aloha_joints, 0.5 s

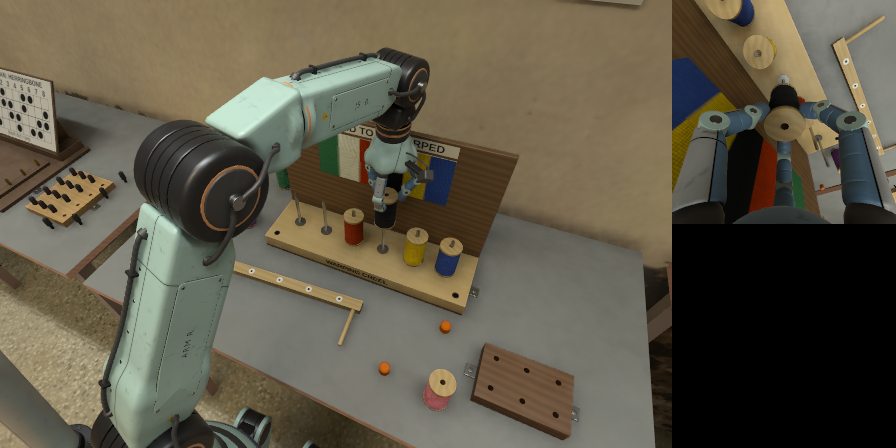R joints 16 18 74 3 78 -136, 498 -137 214, -1 0 -100, -49 87 0, 39, tips 0 -27 147, 24 14 146, -25 14 147. Torso joints 192. Base. Camera -34 -297 753, 59 31 -75, 42 -90 -4
[0.281, 0.308, 1.293, 0.053, 1.370, -2.370, 0.28, 0.000, -0.027, 0.147, 0.024, 0.014, 0.146, -0.025, 0.014, 0.147, 0.192, 0.000, 0.000, 0.000]

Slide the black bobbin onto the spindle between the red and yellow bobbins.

[0.273, 0.355, 1.455, 0.055, 1.159, -2.373, 0.17, 0.000, -0.016, 0.143, 0.010, 0.006, 0.141, -0.011, 0.006, 0.141, 0.192, 0.000, 0.000, 0.000]
